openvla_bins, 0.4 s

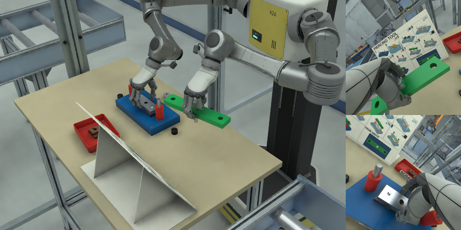R -111 -53 1647, 6 81 58, -81 38 -44, 44, tips 14 20 134, 26 80 136, 7 80 136, -11 47 60. L 77 -17 1348, 6 81 59, 63 -49 61, 41, tips 14 -21 134, 26 -78 135, 6 -78 135, -11 -47 60. Base. Camera 986, -5 -80 -59

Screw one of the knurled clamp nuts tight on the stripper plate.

130 118 122 128 128 128 124 128 128 128 128 130 128 128 129 128 128 126 135 128 128 128 128 128 128 65 128 128 128 128 128 128 128 128 128 128 128 128 128 128 128
